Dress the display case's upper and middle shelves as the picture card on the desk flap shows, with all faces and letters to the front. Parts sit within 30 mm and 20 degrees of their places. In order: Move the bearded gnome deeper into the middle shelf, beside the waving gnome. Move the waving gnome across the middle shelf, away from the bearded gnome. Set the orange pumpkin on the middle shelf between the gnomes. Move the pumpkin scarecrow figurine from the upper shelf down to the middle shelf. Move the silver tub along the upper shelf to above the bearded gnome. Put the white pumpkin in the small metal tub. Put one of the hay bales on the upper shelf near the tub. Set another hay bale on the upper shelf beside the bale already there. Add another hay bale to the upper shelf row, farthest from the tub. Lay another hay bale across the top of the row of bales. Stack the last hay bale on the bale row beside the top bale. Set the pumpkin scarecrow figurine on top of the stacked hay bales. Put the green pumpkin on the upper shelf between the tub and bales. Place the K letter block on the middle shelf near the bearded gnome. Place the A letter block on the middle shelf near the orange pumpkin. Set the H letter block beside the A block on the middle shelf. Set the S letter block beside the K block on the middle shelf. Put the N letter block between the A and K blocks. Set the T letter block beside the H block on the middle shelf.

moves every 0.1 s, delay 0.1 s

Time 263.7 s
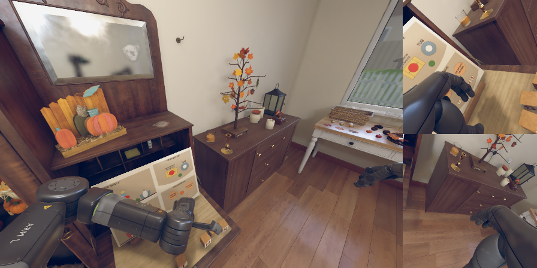C528 R605568298500600500494500600096t515488623i521606624m504606625r487607622l472604602e632539202 L490635331498599516498516401048t515485624i523422625m506422625r490460566l479460559e411578308

L548515522495487500500e561516514
L546521518493484501500e563519508
L541522514493482500500e560520502
L538521509492481501500e559517498
L540520504492481502500e563515494
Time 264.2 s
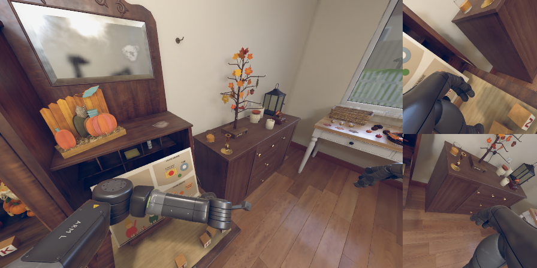C528 R605568298500600500494500600096t515488623i521606624m504606625r487607622l472604602e631539202 L511643340495600505522506403048t515485624i523422625m506422625r490460566l479460559e438585313

L538515500493482504500
L532510496494483506500
L521505495496485506500
L510502497498489505500
L502501499499493503500
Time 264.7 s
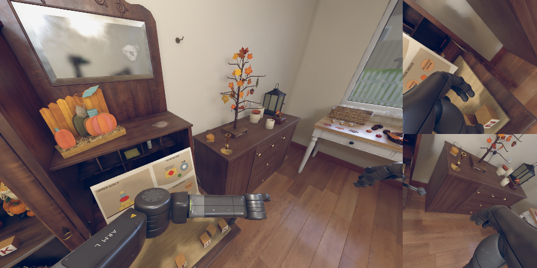C528 R604568298500600500494500600096t515488623i521606624m504606625r487607622l472604602e631539202 L526649338486599491550499413048t515485624i523422625m506422625r490460566l479460559e468590307

hold
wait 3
L499499500
hold
L498498500
hold
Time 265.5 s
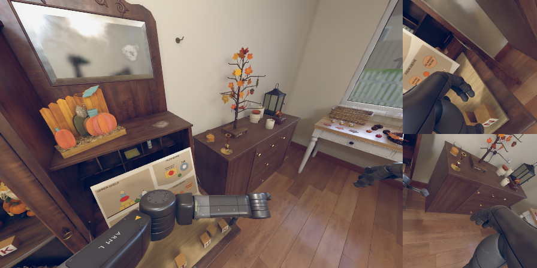C528 R604568298500600500494500600096t515488623i521606624m504606625r487607622l472604602e631539202 L527649338485598491552500415048t515485624i523422625m506422625r490460566l479460559e470590307

hold
hold
L495502501495500502500t500498500i500501500m500501500
L489504501490500505500t501493500i500503500m500503500r500500499l500500499
L476502497486500505500t500498500i500501500m500501500r499500500l500501500
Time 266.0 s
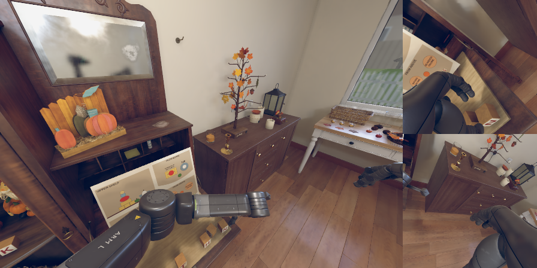C528 R604568298500600500494500600096t515488623i521606624m504606625r487607622l472604602e631539202 L525650338483597485552496415044t515483624i523423625m506423625r490460566l479460559e470590307

L466498491484500504500t500493499i500504499m500503499r500500499l500500499e476498508
L460494485485498506500t500502500i501500500m500499500r500500501l500500501e473492511
L463492481487497509500i500499500m500499500e483488509
L475492483489495513500m500499501e503482506
L487493487490495516500e523474503
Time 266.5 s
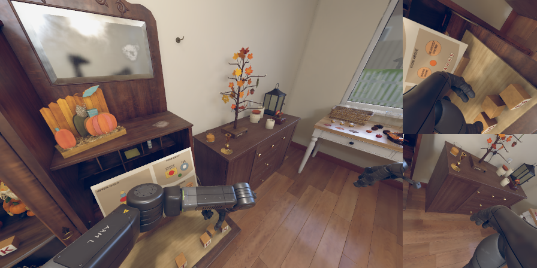C528 R604568298500600500494500600096t515488623i521606624m504606625r487607622l472604602e632539202 L509648331472588462557484419043t515482624i523424625m506423625r490460567l479461560e461586311

L497495492492495518500e540473498
L501498495493495517500e543479492
L501504497496496511500
L498508497498498505500
L497508497
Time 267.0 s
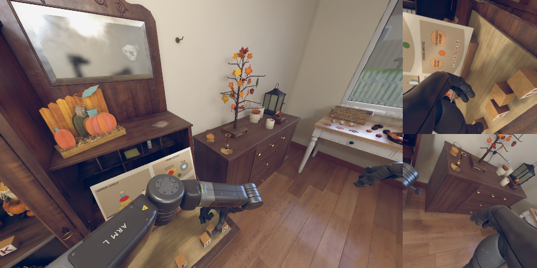C528 R604568297500600500494500600096t515488623i521606624m504606625r487607622l472604602e631539202 L507647328457576452565490425044t515482624i523424625m506424626r490460567l479461560e474578309

hold
hold
hold
hold
hold
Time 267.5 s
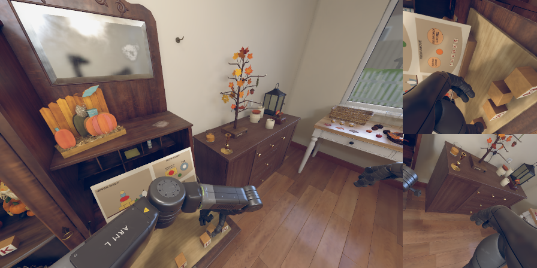C528 R604568298500600500494500600096t515488623i521606624m504606625r487607622l472604602e631539202 L507649327456576452565490425044t515482624i523424625m506424626r490460567l479461560e475579308

L496509497
L494519495e496518495
L492526493e495525493
L493524493e495525492
L494521493e496521493
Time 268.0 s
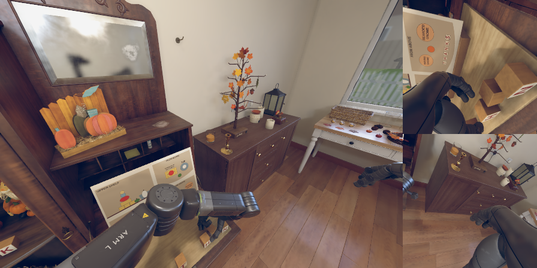C528 R604568298500600500494500600096t515488623i521606624m504606625r487607622l472604602e631539202 L505656325456576452565490425044t515482624i523424625m506424626r490460567l479461560e474585307

L495516495e497517494
L496510497e499510496
Le500504498
hold
hold
